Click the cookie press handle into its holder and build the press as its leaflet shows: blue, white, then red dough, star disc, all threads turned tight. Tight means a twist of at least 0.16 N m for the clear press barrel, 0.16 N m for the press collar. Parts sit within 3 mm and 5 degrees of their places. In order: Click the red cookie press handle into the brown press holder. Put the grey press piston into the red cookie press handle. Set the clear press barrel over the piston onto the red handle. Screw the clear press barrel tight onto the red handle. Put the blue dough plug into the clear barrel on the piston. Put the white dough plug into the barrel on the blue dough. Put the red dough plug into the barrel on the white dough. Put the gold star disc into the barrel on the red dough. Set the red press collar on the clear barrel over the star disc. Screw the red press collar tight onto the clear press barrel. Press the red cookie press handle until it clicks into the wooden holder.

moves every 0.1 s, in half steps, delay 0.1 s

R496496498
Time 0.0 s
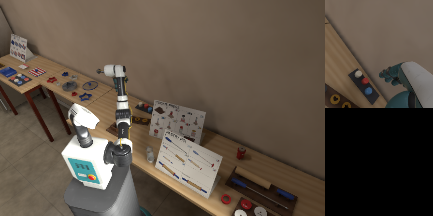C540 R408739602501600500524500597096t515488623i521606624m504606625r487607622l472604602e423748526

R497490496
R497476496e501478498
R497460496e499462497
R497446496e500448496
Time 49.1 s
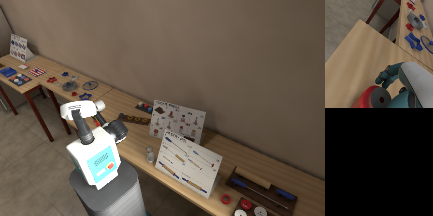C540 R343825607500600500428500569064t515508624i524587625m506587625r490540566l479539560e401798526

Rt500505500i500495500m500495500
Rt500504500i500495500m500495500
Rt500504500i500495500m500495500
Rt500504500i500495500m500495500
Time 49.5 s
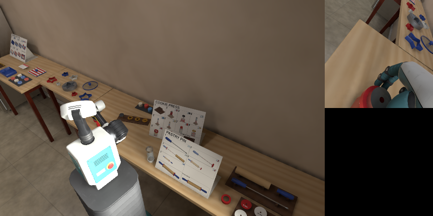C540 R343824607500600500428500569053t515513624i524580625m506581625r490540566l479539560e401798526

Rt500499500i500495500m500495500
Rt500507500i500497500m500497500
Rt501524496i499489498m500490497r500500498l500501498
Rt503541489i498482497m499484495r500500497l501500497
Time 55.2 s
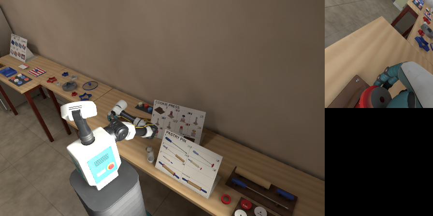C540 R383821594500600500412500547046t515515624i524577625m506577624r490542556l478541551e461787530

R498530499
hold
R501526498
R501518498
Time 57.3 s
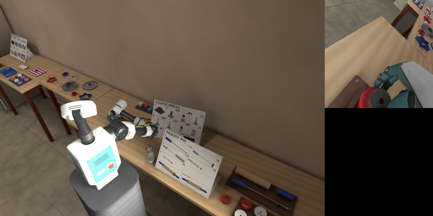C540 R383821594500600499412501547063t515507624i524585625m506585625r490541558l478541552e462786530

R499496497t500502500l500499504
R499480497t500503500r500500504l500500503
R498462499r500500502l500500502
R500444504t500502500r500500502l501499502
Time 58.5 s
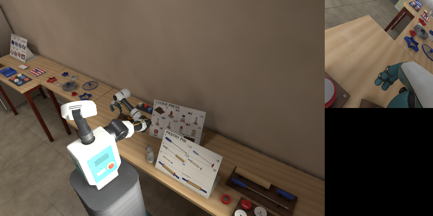C540 R388814621500600499409500542061t515509624i524585625m506585625r490540566l479539559e443782544

R510552550503498499500
R507548526503498499500
R503538511
R502522501
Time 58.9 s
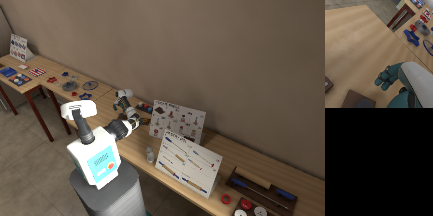C540 R390825631500600499408500540061t515509624i524585625m506585625r490540566l479539559e434781547

hold
hold
hold
hold
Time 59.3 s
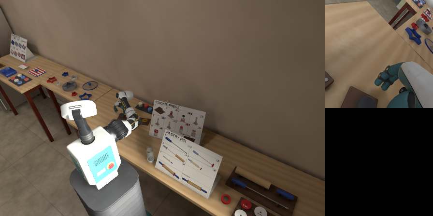C540 R390827632500600500408500540061t515509624i524585625m506585625r490540566l479539559e433781547

hold
R502494496
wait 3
R503514495
R505532496
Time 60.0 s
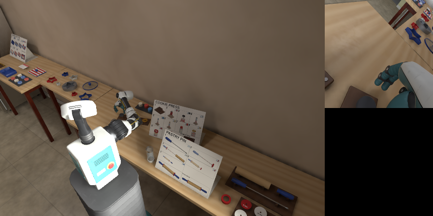C540 R390828632500600500408500540061t515509624i524585625m506585625r490540566l479539559e433781547

R505540496
R502530496
R500516496
hold
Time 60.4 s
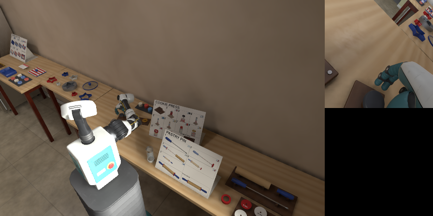C540 R391835631500600500408500540061t515509624i524585625m506585625r490540566l479539559e432782546

hold
hold
Rt500506500i500495500m500495500
hold
Ri500495500m500495500
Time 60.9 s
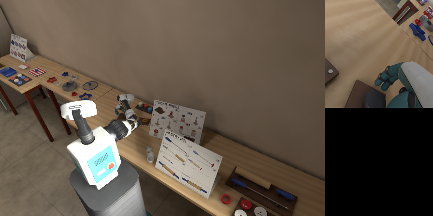C540 R391835631500600500408500540053t515513624i524581625m506581625r490540566l479539559e432782546

Rt500504500i500495500m500495500
Rt500504500i500495500m500495500
Ri500495500m500495500
Rt500504500i500495500m500495500
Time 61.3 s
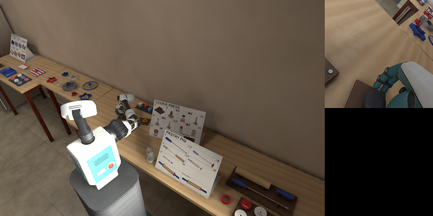C540 R391835631500600500408500540043t515517624i524576626m506575625r490540566l479539559e432782546

Ri500495500m500495500
Rt500504500i500494500m500495500
Rt500499500i500494500m501500500
Rt500503500i500498500m500499500
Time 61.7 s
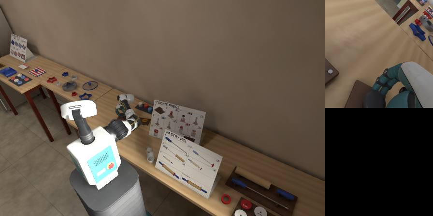C540 R391835631500600500408500540038t515518624i524571626m506572625r490540566l479539559e432782546

Rt500508499i499497499m500497499r500500498l500501498
Rt501513498i499496498m500495498r500500497l501500497
Rt501509499i499497499m500497499
R499488497t501510499i499495499m500495499r500500497l501500497
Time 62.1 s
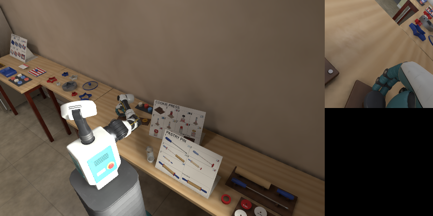C540 R391835631500600500408500540036t515520624i524571625m506571625r490540564l479539557e432782546

R499472497i499494499r500500497
R500458496l500500498
R501452494t501510498r500500497l500500498
R498446486t501511498l500500498
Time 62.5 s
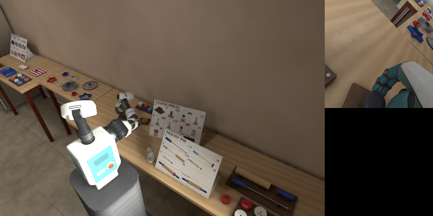C540 R391829631500600500408500540036t515520625i524571625m506571625r490540561l479539554e434782546

R496440473r500501497l500501498
R492436455m500494498
R488432437t501512498i499494499r500501498l500501499
R484430419500500500500t501513497i499493498l500501499
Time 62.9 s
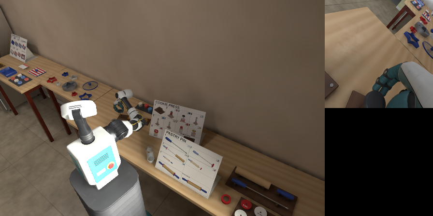C540 R389817623500600500409500540036t515520624i524571625m506571625r490541558l479540552e444782544

R483434412t501514497r499501498
R480440408i500493499l500501499
R480448408r500501499
R480464413
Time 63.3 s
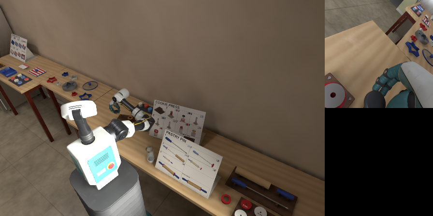C540 R385805606500600501409500540035t515520624i524571625m506571625r490542556l478541551e460777540

R484484424
R485506442
R491522466
R496522486
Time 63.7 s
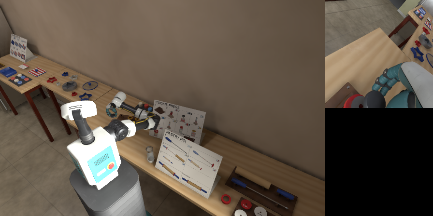C540 R383805594500600501409500540035t515520624i524570626m506571625r490542556l478542551e468774537

R497512496
hold
hold
hold
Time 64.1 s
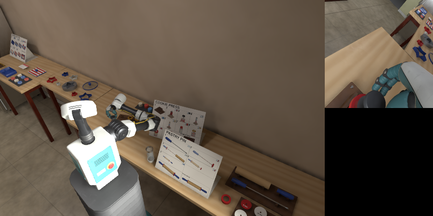C540 R383807593500600500409500540035t515520624i524570626m506571625r490542556l478542551e468775537

hold
hold
R496498500
hold
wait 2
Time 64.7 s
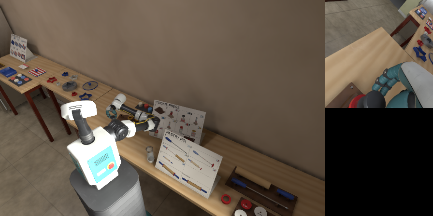C540 R383807593500600500409500540035t515520624i524570626m506571625r490542556l478542551e467776536

R500498500
R502500501501500498500
R500502500
R498504499
R498506499
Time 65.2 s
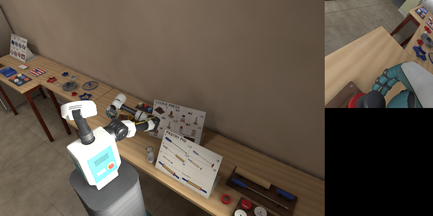C540 R383808594500600500409500540035t515520624i524570626m506571625r490542556l478542551e466776536

R498510499
R498514499
R498516499
R499516497
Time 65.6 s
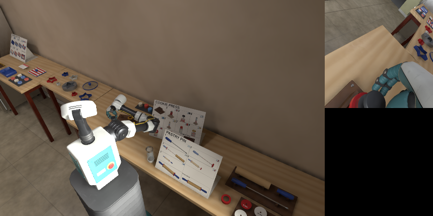C540 R383811594500600500409500540035t515520624i524570626m506571625r490542556l478542551e465779535

R497516496
R498516499
R498514499
Rt502513497i498492498r499501500
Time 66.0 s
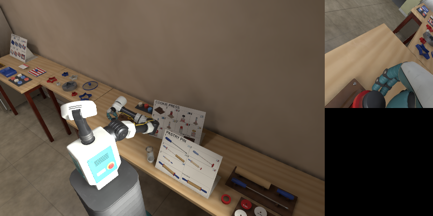C540 R383815594501600500408500540035t515520624i524570626m506571625r490542556l478542551e464782534

hold
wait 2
Rt501510499i499495499m500496499
Rt500504500i500498500m500499500
Rt500499500i500501500m500501500
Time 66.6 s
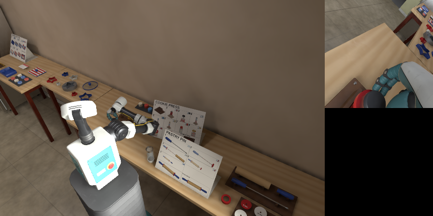C540 R383815594500600501408500540037t515519624i524571626m506571625r490543556l478542551e464782533

Rt500497500i500503500m500503500
Rt500495500i500505500m500505500
Rt500492500i500510500m500510500r500498503l500500503
Rt500496500i500508500m500507500r501497504l500499503
Ri500505500r500498506l501498506
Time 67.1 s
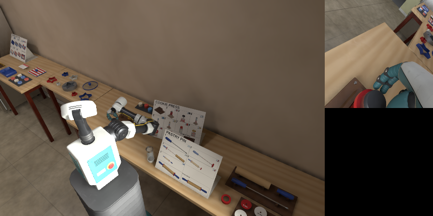C540 R383815594501600500409500540053t515512624i524580626m506580625r490541559l478541553e464782533

Ri500501500l500499504
Rr500500503l500500503
R498494499t500495500i500505500m500506500r500500502l500500502
R498482499t500490500i500510500m500510500r500500502
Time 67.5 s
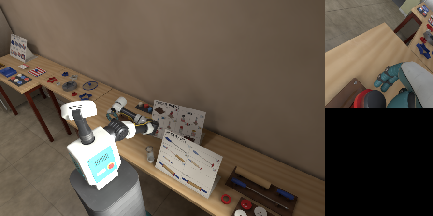C540 R383815594501600500409500540054t515512624i524582626m506582625r490540563l478540557e464782533

R496466498r500500502
R494448499r500500502l501500501
R486436502498496499500t500498500
R469434508496492495500
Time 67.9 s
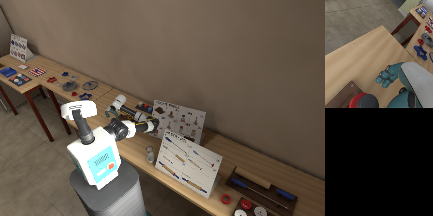C540 R382806594501600500408501540072t515503624i524591626m506590625r490540566l479540559e464778537

R451436512494488495500l500499501
R440448511495486493500
R442458512495486493500
R452470509497488494500
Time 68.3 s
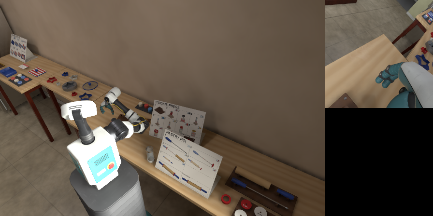C540 R372796597505600496405506531073t515503624i524591626m506590625r490540566l479539560e439786542

R468476506497490496500
R484486501
hold
hold
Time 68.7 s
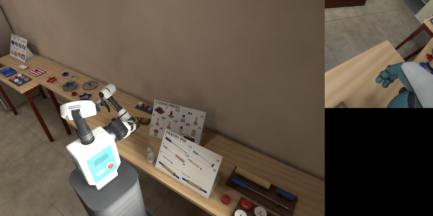C540 R367793598507600495404508527073t515503624i524591626m506590625r490540566l478539560e429786544

R499496497
hold
B498501497
B490504487
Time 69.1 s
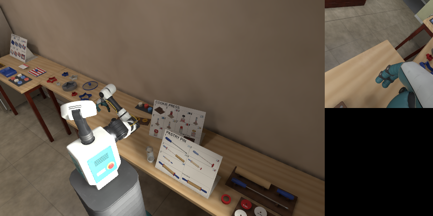C540 R368793598507600495404508527073t515503624i524591626m506590625r490540566l478539560e429786543

B479509473
B469514459
B461518447
B453521438
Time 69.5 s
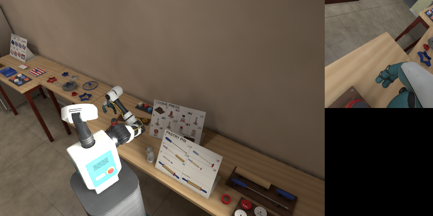C540 R390793587506600494408508538073t515503624i524591626m506590625r490540566l478539560e446786525

B448524432
B445526427
B446527426
B447526427
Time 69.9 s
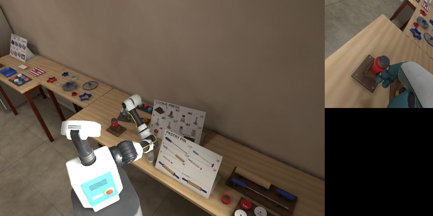C540 R428793560505600493418508557073t515503624i524591626m506590625r490540566l478539560e467786489

B451524433
B456521441
B463517450
B472512463
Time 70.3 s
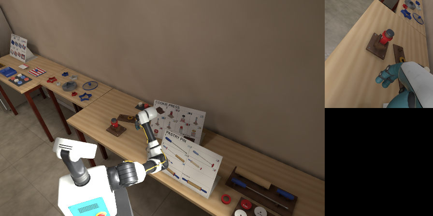C540 R454793531503600493430507571073t515503624i524591626m506590625r490540566l478539560e480786454

B483507477
hold
hold
hold
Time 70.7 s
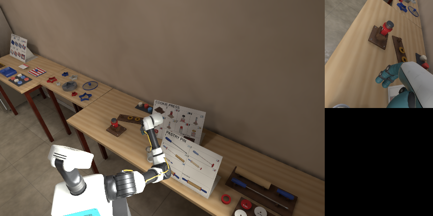C540 R459793525503600493432507573073t515503624i524591626m506590625r490540566l478539560e482786446

hold
hold
hold
hold
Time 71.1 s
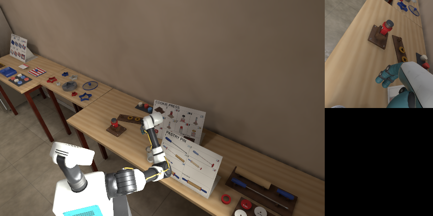C540 R459793525503600493432508573073t515503624i524591626m506590625r490540566l478539560e483786446

hold
hold
hold
R498496495
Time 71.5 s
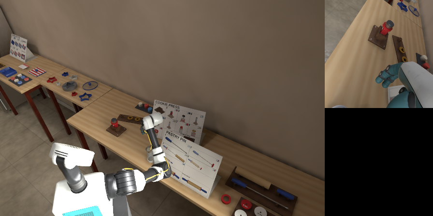C540 R459793525503600492432508573073t515503624i524591626m506590625r490540566l478539560e482786446

R500498482504498502500
R502502465505496503500
R506512449508494502500
R506520445510492503500
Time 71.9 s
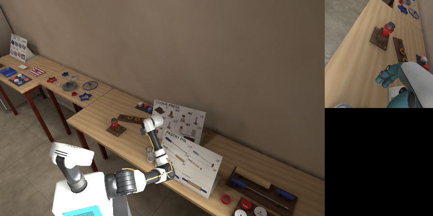C540 R460795520502600496431505572073t515503624i524591626m506590625r490540566l478539560e492785439

R502534454507494504500
R499546468504496505500
R497546485
R497534496
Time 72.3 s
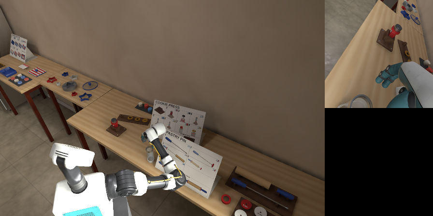C540 R460803513500600500428500570073t515503624i524591626m506590625r490540566l478539560e502783427

R497518501
hold
hold
hold
hold
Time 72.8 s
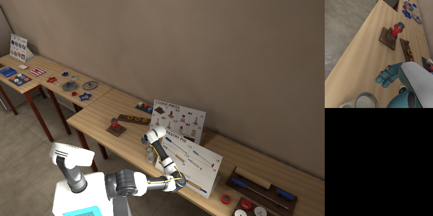C540 R460806513500600500428500570073t515503624i524591626m506590625r490540566l478539560e502784426

hold
R498510499
R496524498501498498500
R496534498
R496534498
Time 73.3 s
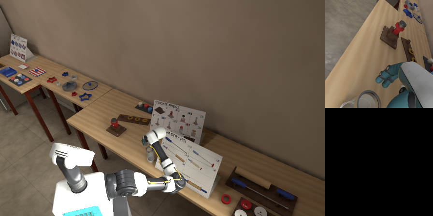C540 R460810513500600500428500569073t515503624i524591626m506590625r490540566l478539560e500787425

R498528499
R498522499
hold
R498502499
